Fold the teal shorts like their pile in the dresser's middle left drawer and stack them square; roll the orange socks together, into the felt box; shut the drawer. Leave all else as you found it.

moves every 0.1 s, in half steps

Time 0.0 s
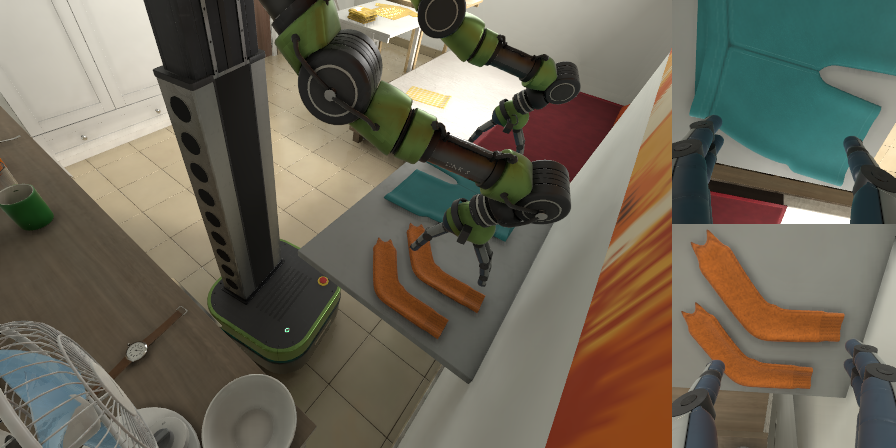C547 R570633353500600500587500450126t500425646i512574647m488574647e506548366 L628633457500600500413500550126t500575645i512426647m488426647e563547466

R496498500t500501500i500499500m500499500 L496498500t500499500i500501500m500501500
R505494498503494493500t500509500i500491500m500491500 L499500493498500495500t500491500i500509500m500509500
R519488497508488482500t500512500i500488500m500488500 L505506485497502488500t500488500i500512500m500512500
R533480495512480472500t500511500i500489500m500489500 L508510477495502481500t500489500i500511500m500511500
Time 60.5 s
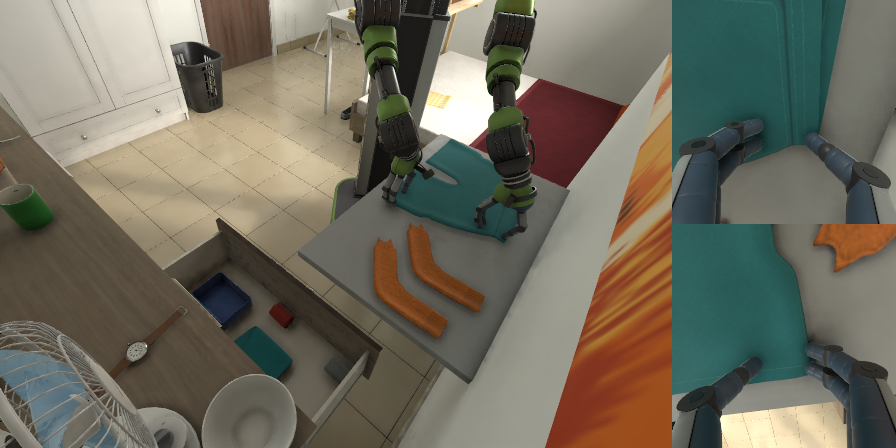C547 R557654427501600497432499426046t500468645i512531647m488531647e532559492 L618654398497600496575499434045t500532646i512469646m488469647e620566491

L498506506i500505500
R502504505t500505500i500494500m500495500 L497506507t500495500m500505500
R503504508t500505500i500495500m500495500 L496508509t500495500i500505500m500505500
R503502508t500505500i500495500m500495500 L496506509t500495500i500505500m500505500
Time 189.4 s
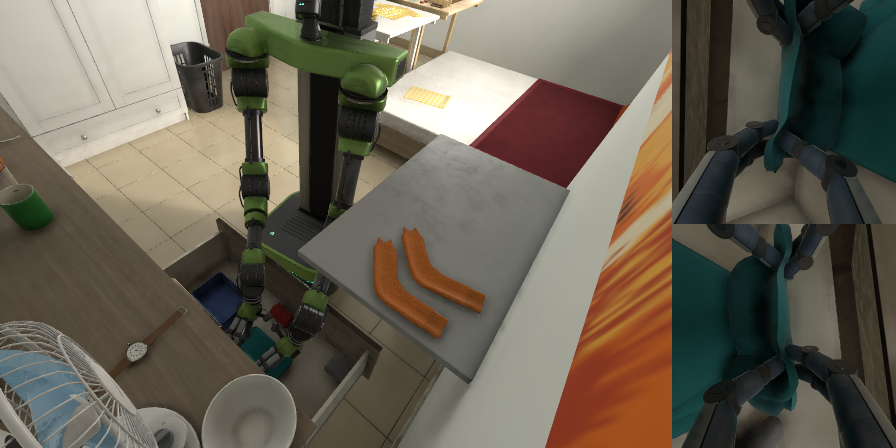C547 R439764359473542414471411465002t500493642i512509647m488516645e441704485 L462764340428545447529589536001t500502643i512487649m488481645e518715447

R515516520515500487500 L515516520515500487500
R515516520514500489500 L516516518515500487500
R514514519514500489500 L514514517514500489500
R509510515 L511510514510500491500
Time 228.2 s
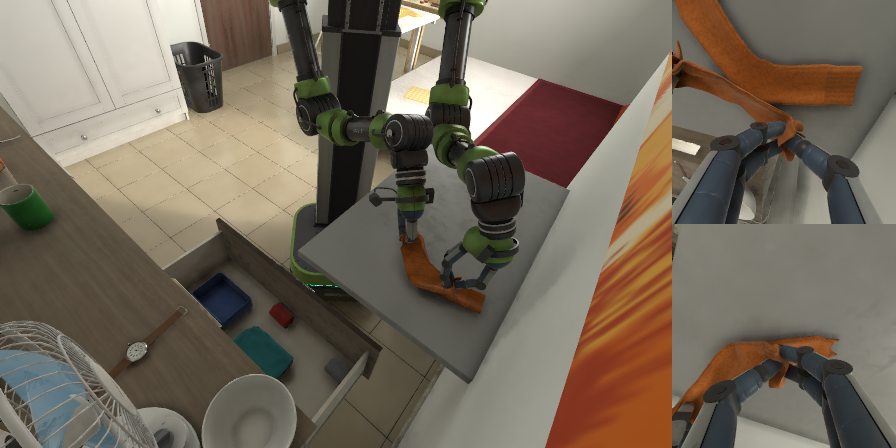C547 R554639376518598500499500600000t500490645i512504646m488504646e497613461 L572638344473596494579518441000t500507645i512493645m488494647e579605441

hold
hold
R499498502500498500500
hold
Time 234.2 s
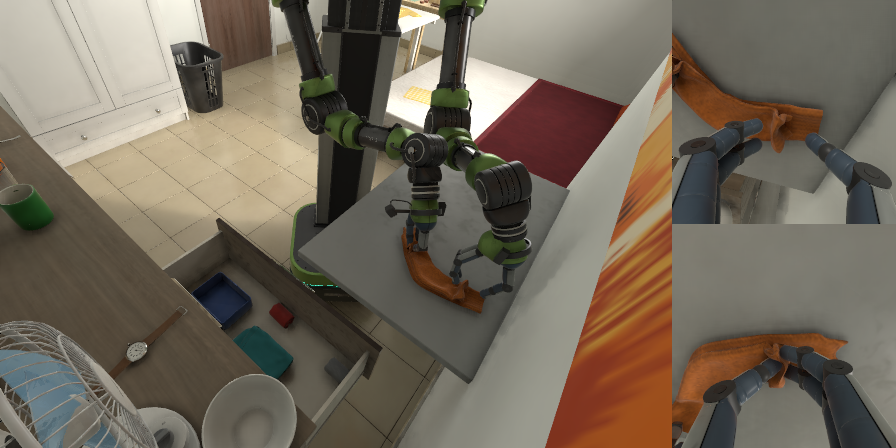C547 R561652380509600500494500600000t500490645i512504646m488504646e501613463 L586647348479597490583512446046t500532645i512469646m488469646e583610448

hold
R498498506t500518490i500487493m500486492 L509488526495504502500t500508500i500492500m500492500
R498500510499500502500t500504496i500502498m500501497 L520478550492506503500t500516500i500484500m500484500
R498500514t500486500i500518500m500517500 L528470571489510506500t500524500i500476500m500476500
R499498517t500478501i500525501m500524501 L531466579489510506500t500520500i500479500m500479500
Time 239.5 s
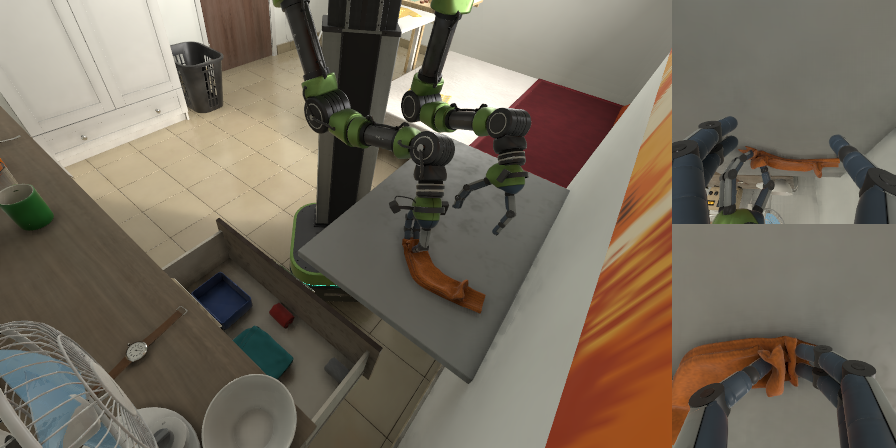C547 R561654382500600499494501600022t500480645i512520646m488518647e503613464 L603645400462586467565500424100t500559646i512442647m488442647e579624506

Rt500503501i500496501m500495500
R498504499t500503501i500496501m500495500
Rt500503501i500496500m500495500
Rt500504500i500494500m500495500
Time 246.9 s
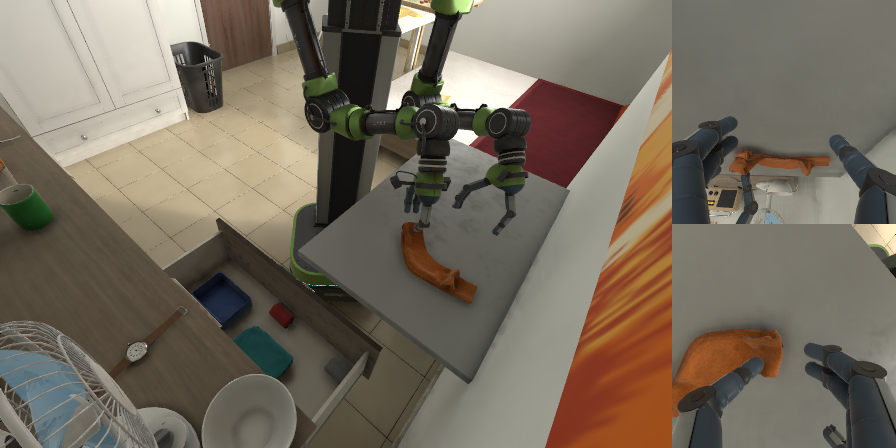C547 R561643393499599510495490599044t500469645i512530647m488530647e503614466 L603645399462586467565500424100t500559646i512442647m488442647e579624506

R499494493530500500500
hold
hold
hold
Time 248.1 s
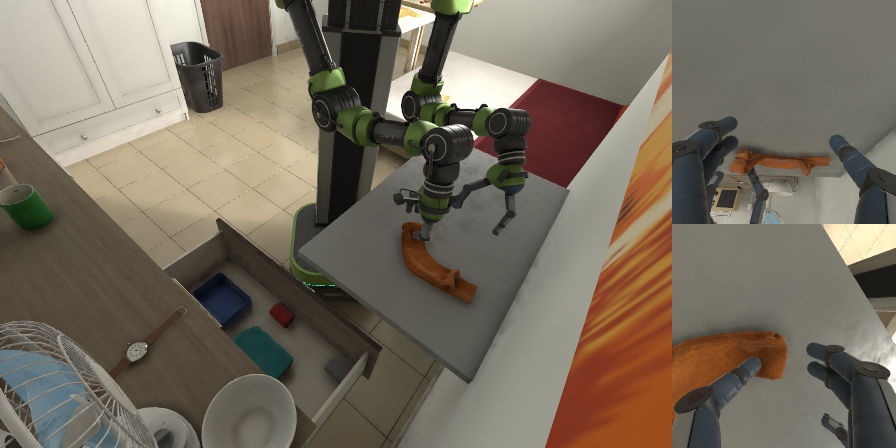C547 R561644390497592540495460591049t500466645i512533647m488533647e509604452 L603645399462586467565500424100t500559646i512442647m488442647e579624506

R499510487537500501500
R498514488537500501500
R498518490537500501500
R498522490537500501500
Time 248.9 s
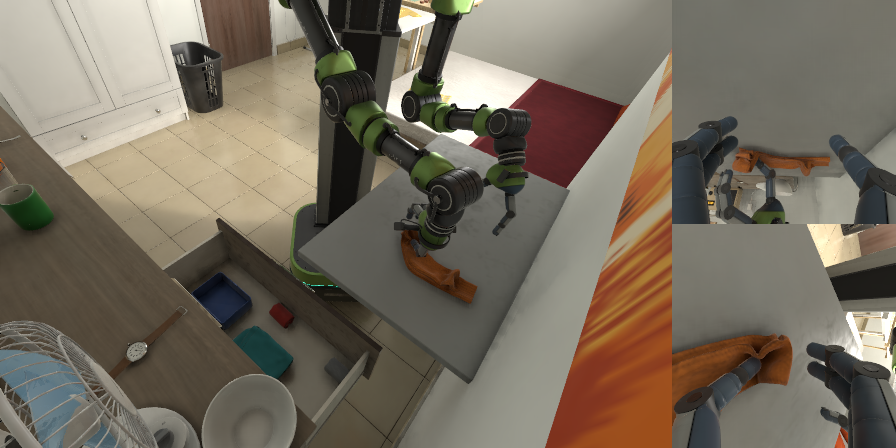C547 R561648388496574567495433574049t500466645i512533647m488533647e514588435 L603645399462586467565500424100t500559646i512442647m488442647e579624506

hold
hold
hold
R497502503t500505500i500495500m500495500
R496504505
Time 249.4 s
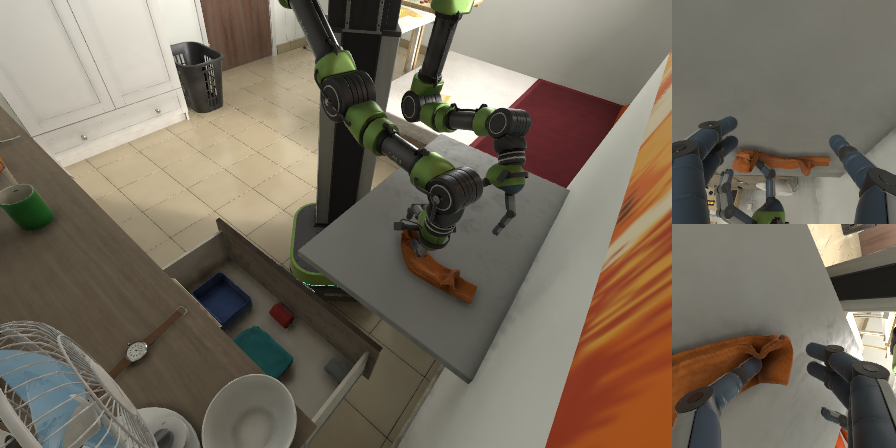C547 R561648388496574567495433574045t500468645i512531647m488531647e514588435 L603645399462586467565500424100t500559646i512442647m488442647e579624506

R498506506t500505500i500495500m500495500
R498508506t500505500i500495500m500495500
R498508506t500505500i500495500m500495500
R497508507t500505500i500495500m500495500
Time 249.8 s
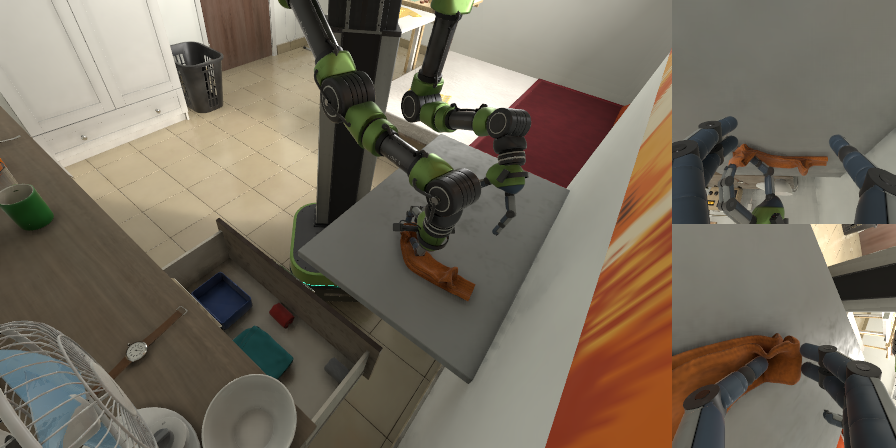C547 R561650388496574567495433574033t500475645i512525647m488525647e514588436 L603645400462586467565500424100t500559646i512442647m488442647e579624506

R497508507t500504500i500495500m500495500
R498508506t500504500i500495500m500495500
R498506506t500504500i500495500m500495500
Rt500504501i500495500m500495500
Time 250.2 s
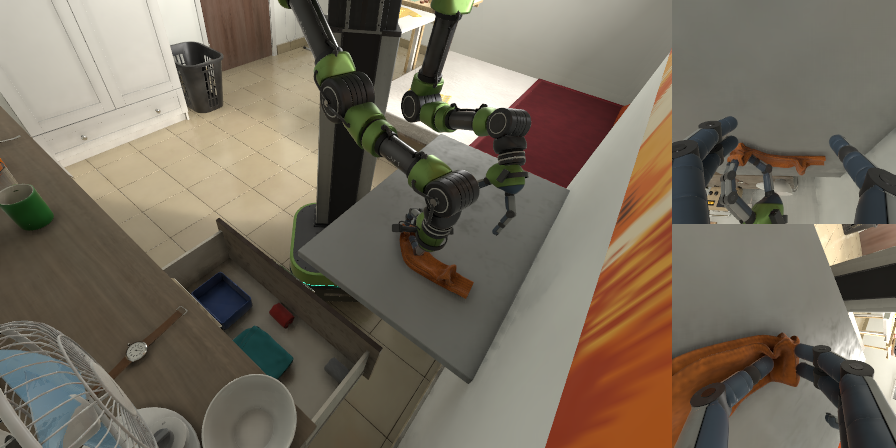C547 R561651389496574567495433574023t500480645i512520647m488520647e514589436 L603645400462586467565500424100t500559646i512442647m488442647e579624506

Rt500503501i500495500m500495500
Rt500504501i500495500m500495500
Rt500505500i500495500m500495500
Rt500505500i500495500m500495500
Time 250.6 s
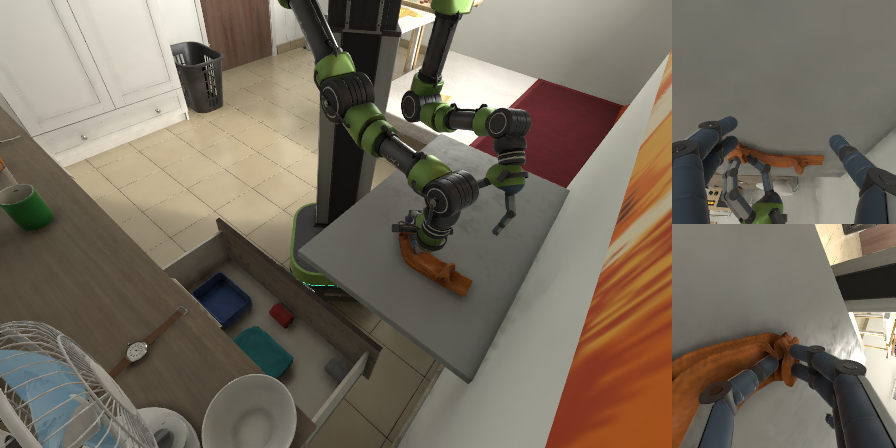C547 R561651389496574567495433574010t500486646i512514647m488514647e514589436 L603645399462586467565500424100t500559646i512442647m488442647e579624506

Rt500505500i500495500m500495500
Rt500505500i500495500m500494500
Rt500505500i500495500m500494500
Rt500505500i500494500m500494500
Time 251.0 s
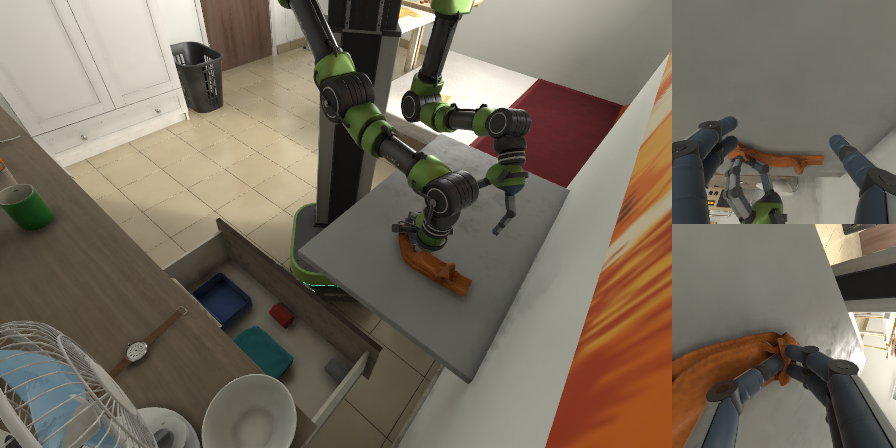C547 R561651389496574567495433574000t500491646i512508647m488508648e514589436 L603645399462586467565500424100t500559646i512442647m488442647e579624506

Rt500506500i500494500m500494500
Rt500507499i500493499m500493499
Rt500500499i500500499m500499499
R499494502t500490498i500509498m500509497
R500490500t500480497i500519497m500518496
R499486497t500475497i500523498m500523497
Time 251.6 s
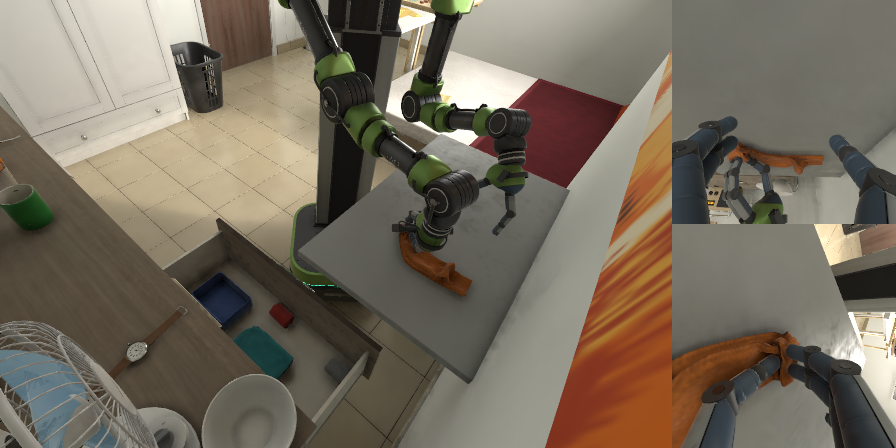C547 R561651389496574567495433574013t500483646i512514646m488514646e514589436 L603645399462586467565500424100t500559646i512442647m488442647e579624506

R499484497t500479499i500522500m500522500
R499482497496500500500t500484500i500514501m500514501
R497480497491500500500t500488501i500507501
R498478495487500501500t500490501m500502501
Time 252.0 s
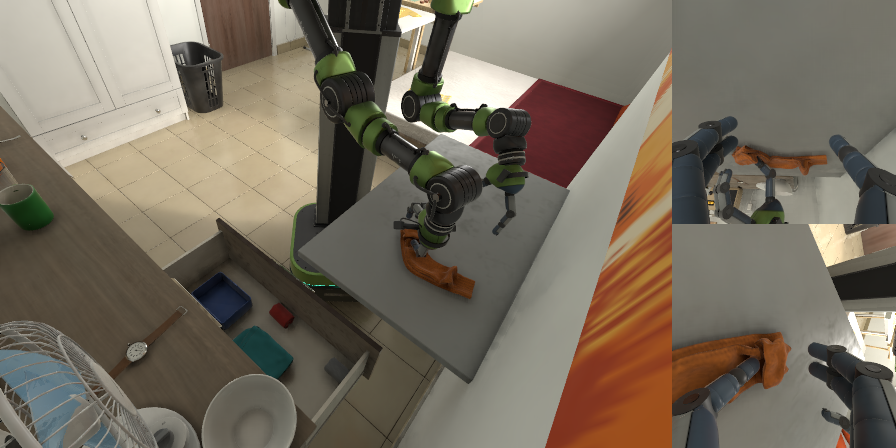C547 R561648388496576565495435576054t500463644i512535646m488535646e514589437 L603645400462586467565500424100t500559646i512442647m488442647e579624506

R498476495483500499500
R498476495483500499500t500498501
R498476495483500499500t500504501
R499476502477500499500t500506500
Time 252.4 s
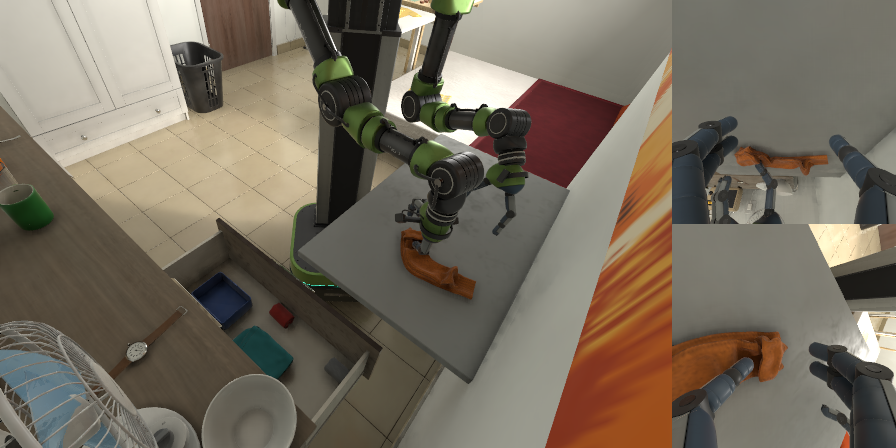C547 R561645387496581558495442581059t500459646i512535647m488535647e513593440 L603645399462586467565500424100t500559646i512442647m488442647e579624506

R498480510469500497500
R498484519461500498500t500503500
R497486523457500499500
R498486525455500498500
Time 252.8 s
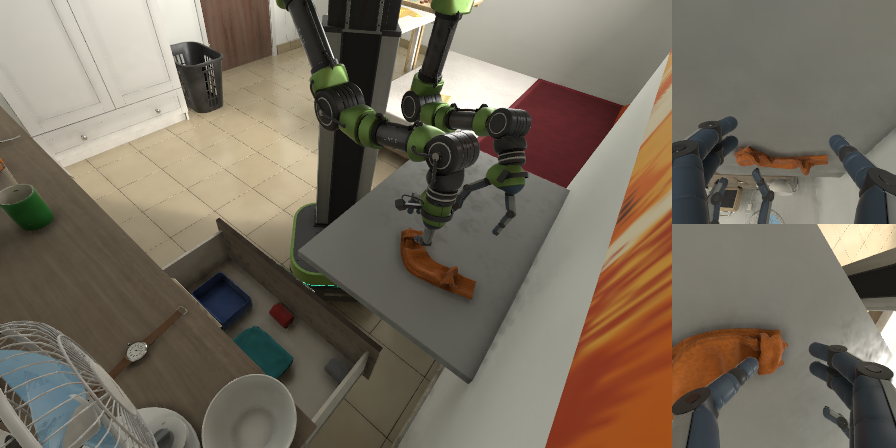C547 R561642388498591541495459591054t500464645i512535647m488535647e510601449 L603645399462586467565500424100t500559646i512442647m488442647e579624506

R496486524455500498500
R496486524455500498500
R496486524455500498500
R498490525457500499500
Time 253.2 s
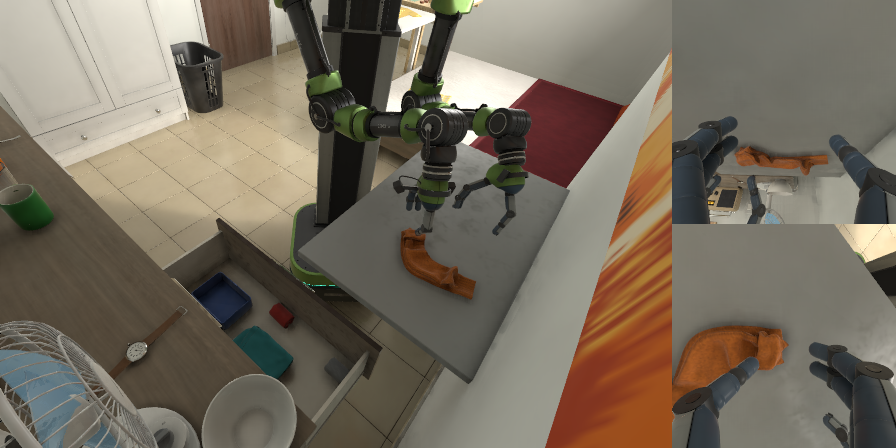C547 R561640391499599517494483598054t500464646i512535647m488535647e506610460 L603645400462586467565500424100t500559646i512442647m488442647e579624506

R498496525457500499500
R496500524460500498500
R496502524460500498500
R496502524460500498500
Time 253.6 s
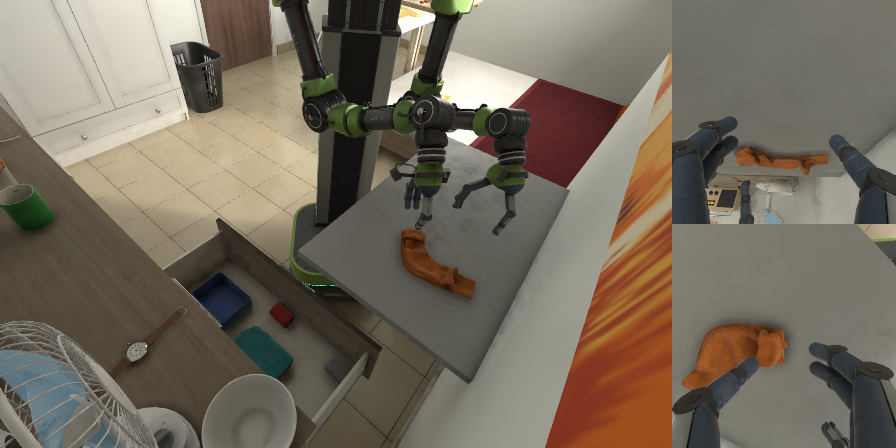C547 R561640394501600493494507600054t500464646i512535647m488535647e501616471 L603645400462586467565500424100t500559646i512442647m488442647e579624506

R498504525460500498500
R498504525460500498500
R498504525459500500500
R498504525457500499500
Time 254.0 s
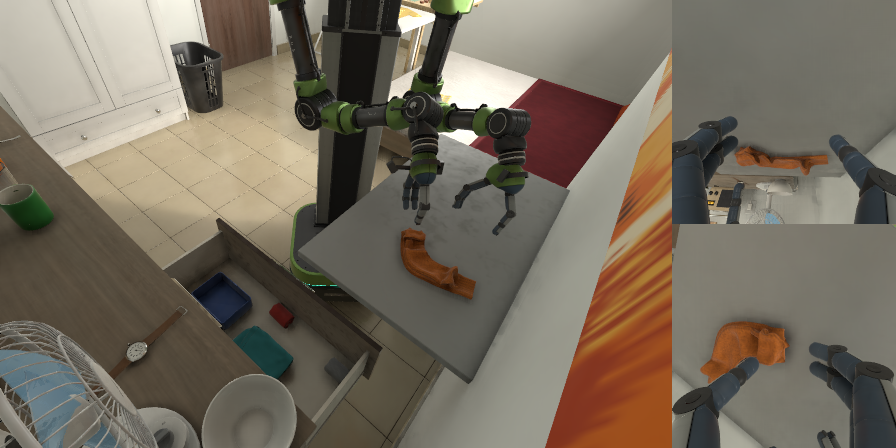C547 R560641397502596471495529596054t500464646i512535647m488535647e494620480 L603645400462586467565500424100t500559646i512442647m488442647e579624506

R498504525460500498500
R498502519469500497500
hold
R498500506
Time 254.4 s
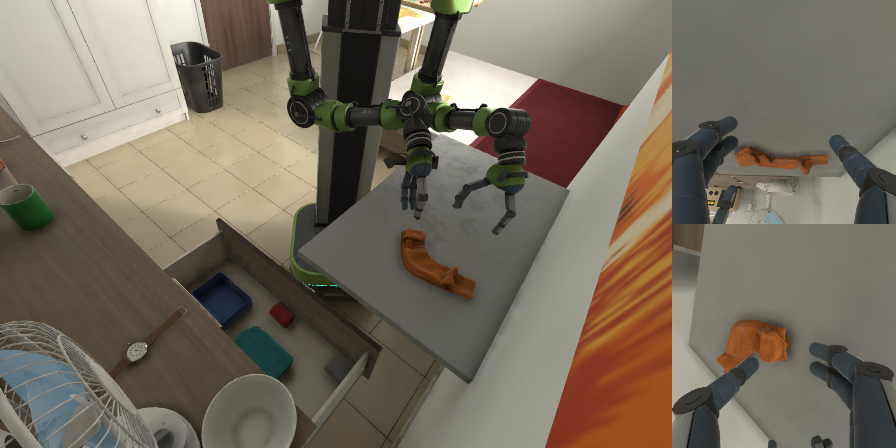C547 R560641400503589454495546589054t500464646i512535647m488535647e488623487 L603645400462586467565500424100t500559646i512442647m488442647e580624506

hold
hold
R498502490514500502500t500503500i500498500m500497500
R499504478528500501500m500498500
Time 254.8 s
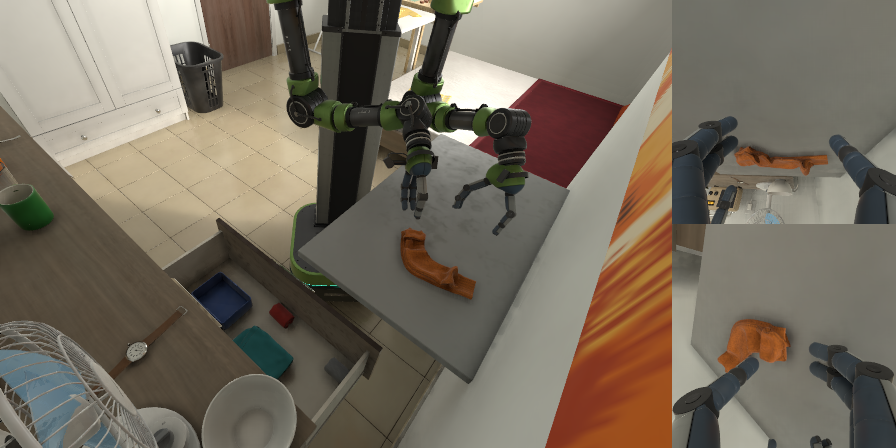C547 R560641400503589454495546589053t500464646i512535647m488535647e488623487 L603645399462586467565500424100t500559646i512442647m488442647e580624506

R500504465540500502500t500506499i500495499m500495499
R501506463545500502500t500502500i500499500m500499500
R502506461545498502500t500505499i500496500m500496500
R501506463545498502500t500499500i500500501m500500501
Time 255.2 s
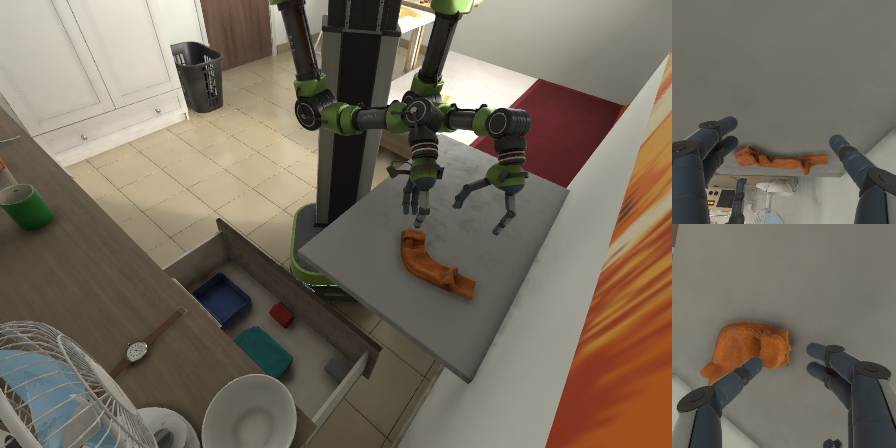C547 R561643394501597476495524597046t500469645i512532646m488532646e496619478 L603645399462586467565500424100t500559646i512442647m488442647e580624506

R498510469536498503500
R498516475528500501500m500501500
R497522481522500501500
R498524484520500500500
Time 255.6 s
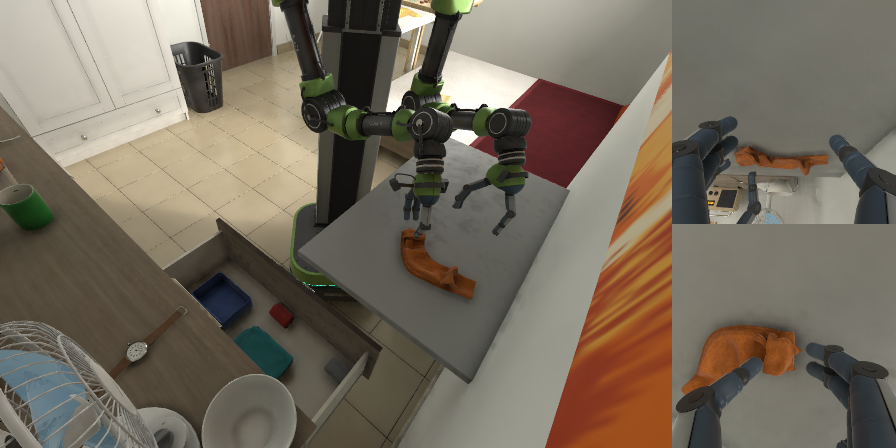C547 R561646390500600494494506600047t500468645i512532647m488531647e501616469 L603645399462586467565500424100t500559646i512442647m488442647e579624506

R498524488
R498526495
R498528499
R499526502
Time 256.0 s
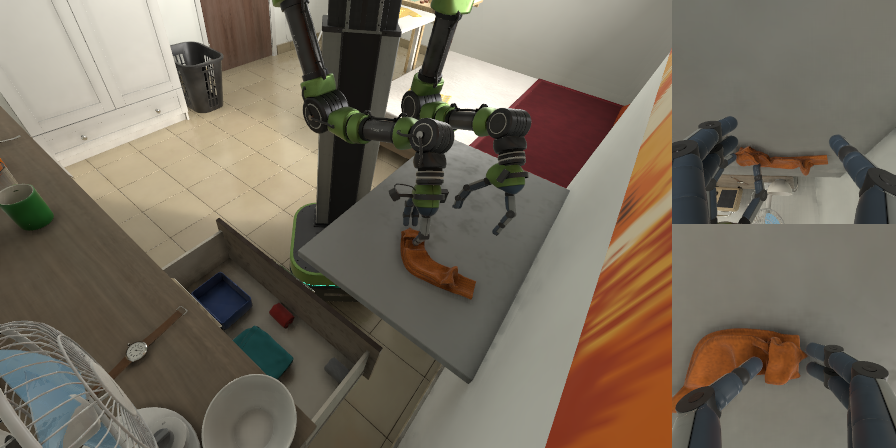C547 R561650388500600500494500600047t500468645i512532647m488531647e502614467 L603645399462586467565500424100t500559646i512442647m488442647e579624506

R498518504
hold
hold
R497500501
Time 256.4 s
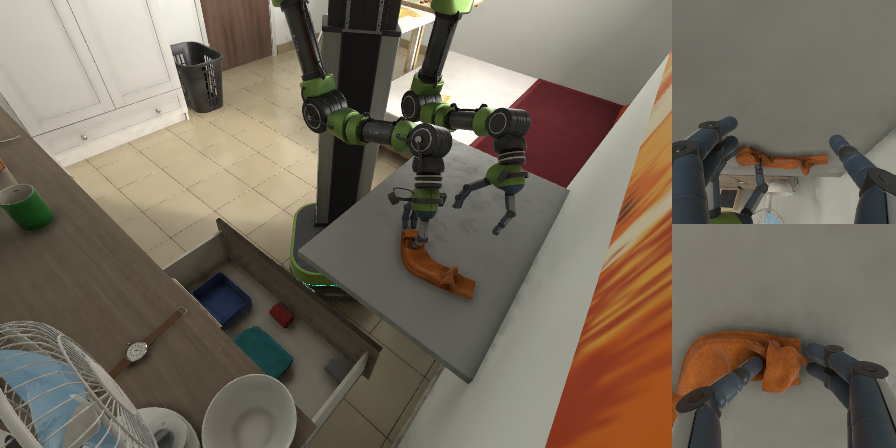C547 R561652388500600500494500600047t500468645i512532647m488531647e501615467 L603645400462586467565500424100t500559646i512442647m488442647e579624506

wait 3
R499500502
hold
R499502502
R499504502
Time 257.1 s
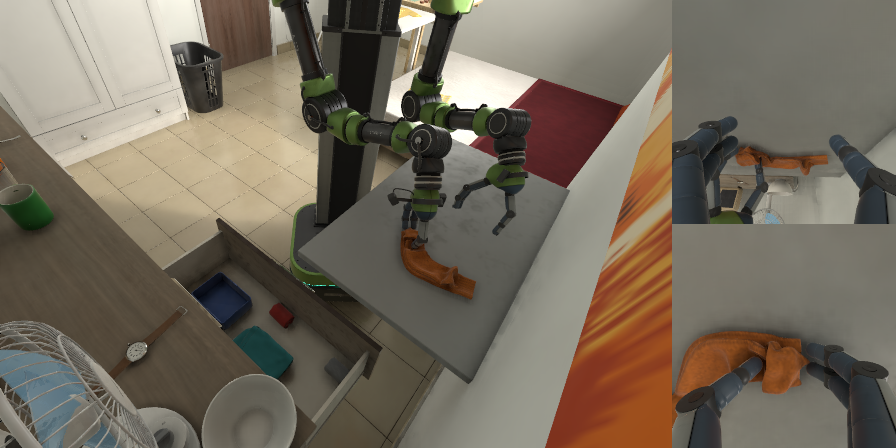C547 R561653388500600500494500600047t500468645i512532647m488531647e501615467 L603645399462586467565500424100t500559646i512442647m488442647e579624506

R499506502
hold
hold
hold
R498500499t500504501i500494500m500495500
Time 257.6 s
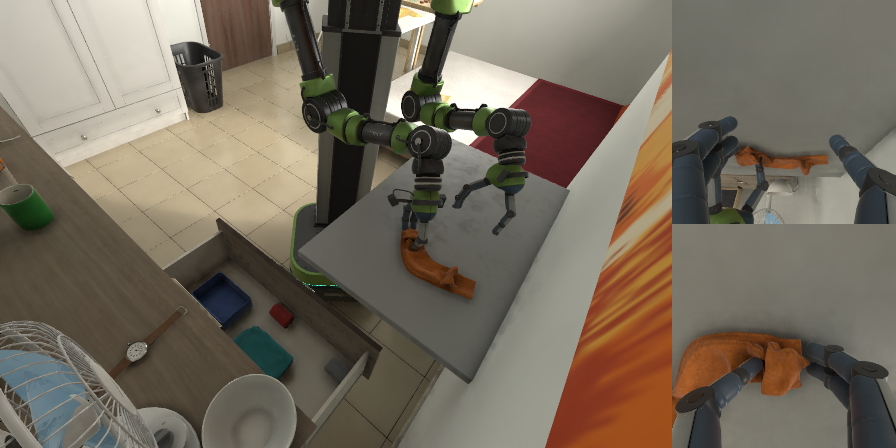C547 R561653388500600499494501600047t500468645i512532647m488531647e501615467 L603645400462586467565500424100t500559646i512442647m488442647e579624506

R498500495
R498500490t500505500i500494500m500495500
R498500488t500506500i500494500m500495500
R499500487t500506500i500494500m500495500
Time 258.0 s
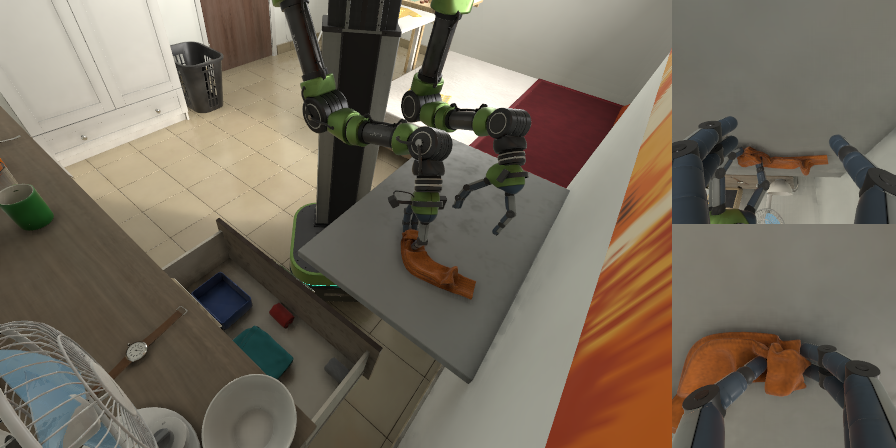C547 R561653387500600499494501600034t500474645i512524647m488525647e502614466 L603645400462586467565500424100t500559646i512442647m488442647e579624506

R497502486t500505500i500494500m500495500
R498502488t500505500i500494500m500495500
R499504493t500505500i500494500m500495500
Rt500504501i500494500m500495500
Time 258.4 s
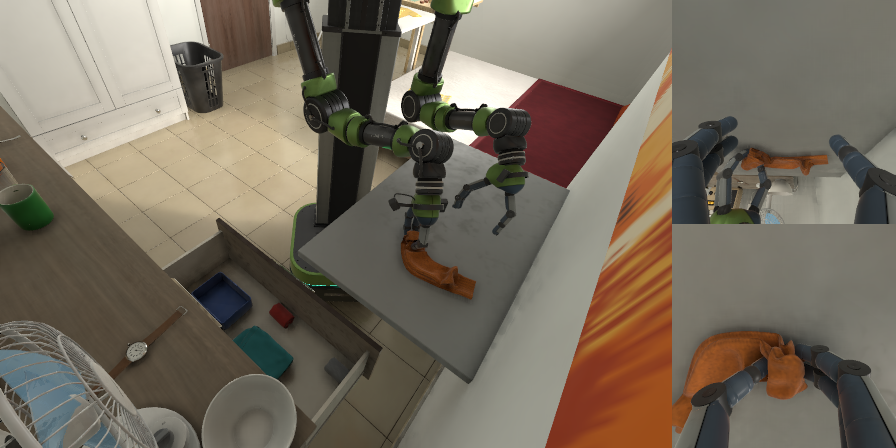C547 R561654385500600499494501600020t500481645i512517647m488520647e502614465 L603645400462586467565500424100t500559646i512442647m488442647e579624506

Rt500504501i500494500m500495500
Rt500504501i500494500m500495500
Rt500505500i500494500m500495500
Rt500506500i500494500m500495500
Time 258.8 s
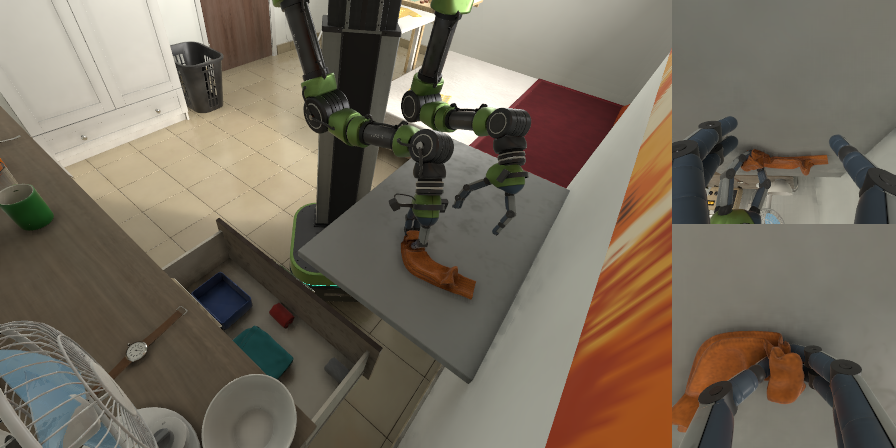C547 R561653384500600499494501600011t500485646i512512647m488515647e502613465 L603645400462586467565500424100t500559646i512442647m488442647e579624506

Rt500506500i500493499m500495500
Rt500505500i500493499m500494500
R496504505t500501500i500493499m500494500
Ri500493499m500494499
Rt500500499i500493499m500493499
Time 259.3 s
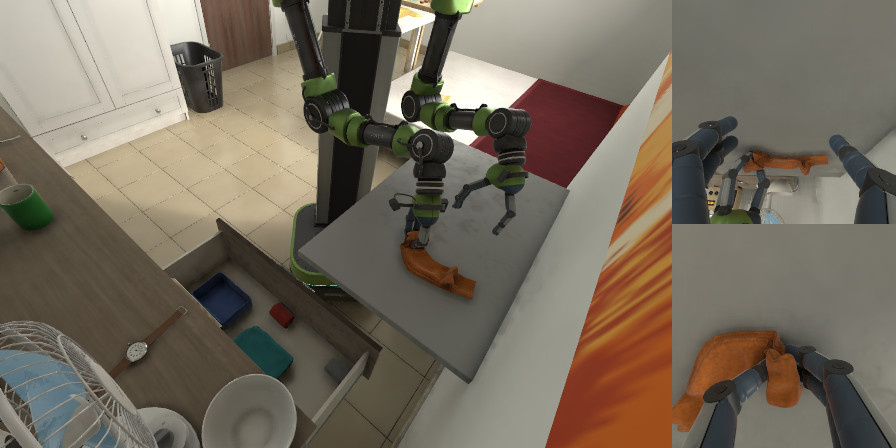C547 R561653384500600499494501600002t500487646i512506648m488508647e502613465 L603645400462586467565500424100t500559646i512442647m488442647e579624506

Rm500493499
hold
Ri500496498
Rt500505498i500493497m500495498
R497502501502502496500t500512495i500489494m500491495 L494496489503498497500t500495500i500505500m500505500
R496500500502502490500t500519491i500484491m500485492 L485492463508492491500
